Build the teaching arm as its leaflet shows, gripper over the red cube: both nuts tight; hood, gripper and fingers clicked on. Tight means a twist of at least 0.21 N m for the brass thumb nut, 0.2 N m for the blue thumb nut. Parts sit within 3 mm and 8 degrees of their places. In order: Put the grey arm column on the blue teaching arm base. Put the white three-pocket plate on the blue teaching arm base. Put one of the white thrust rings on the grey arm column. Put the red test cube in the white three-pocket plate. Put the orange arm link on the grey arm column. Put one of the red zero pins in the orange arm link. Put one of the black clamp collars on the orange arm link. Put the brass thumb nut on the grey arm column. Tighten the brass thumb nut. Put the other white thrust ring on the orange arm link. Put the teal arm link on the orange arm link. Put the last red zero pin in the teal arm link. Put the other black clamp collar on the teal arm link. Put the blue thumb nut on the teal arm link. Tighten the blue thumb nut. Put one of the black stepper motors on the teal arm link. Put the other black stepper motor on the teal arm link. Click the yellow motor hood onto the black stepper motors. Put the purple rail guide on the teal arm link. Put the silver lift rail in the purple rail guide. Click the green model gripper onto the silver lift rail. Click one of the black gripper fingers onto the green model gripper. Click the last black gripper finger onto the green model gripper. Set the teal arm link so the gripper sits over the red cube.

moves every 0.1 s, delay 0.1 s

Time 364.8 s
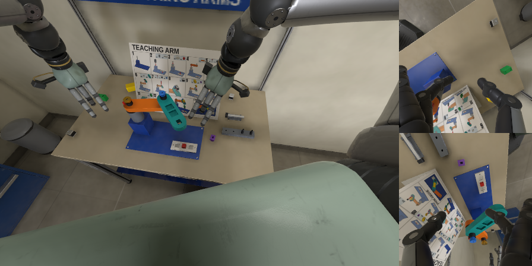C560 R509597341469595508468497405076t500453645i523603629m500546647r477601630e601516318 L388604349484599502425487564046t500532645i523397629m500469647r477398629e385514278

R535496521501473504500e522512487 L470520498507461502500
R531496519501477504500e515508491 L470522497508462502500
R527497516501481503500e509504494 L469523497509463502500
R523498513501485503500e505502496 L469524496509462502500
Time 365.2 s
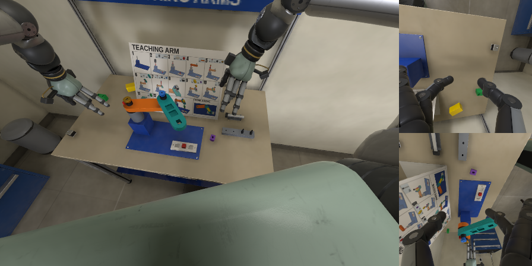C560 R524595350462593496506498400076t500453645i523603629m500546647r477603629e613522311 L375613348480598502403480510046t500532645i523397629m500469647r477398629e380521276

R519497511501489503500 L469524496509462502500
R514498508501492501500 L469525497509462502500
R510499504501495500500 L469527497510462502500
R505499501 L468528497511463502500
